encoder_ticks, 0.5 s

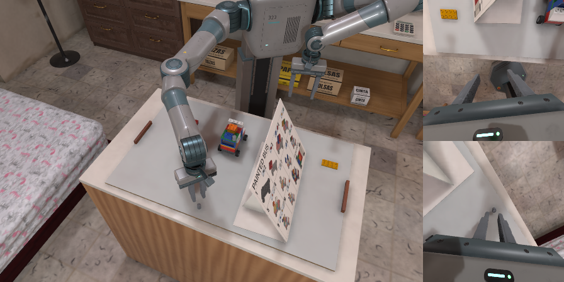R joints 86 43 -90 51 -91 86 -6, 748 -499 946, 0 0 -100, 23 -97 0, 25. L joints 120 13 -113 130 -76 60 85, 395 12 1032, 0 0 -100, -38 -93 0, 80. Torso joints 736. Base. Camera 1310 -538 1876, -65 11 -75, 19 98 -2
3031,2539,1025,2624,1016,3028,1980,25,3412,2196,760,3526,1184,2735,3015,80,736,0,0,2048

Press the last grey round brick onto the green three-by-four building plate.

3031,2540,1025,2625,1016,3028,1980,25,3413,2195,760,3527,1184,2735,3016,80,736,0,0,2047
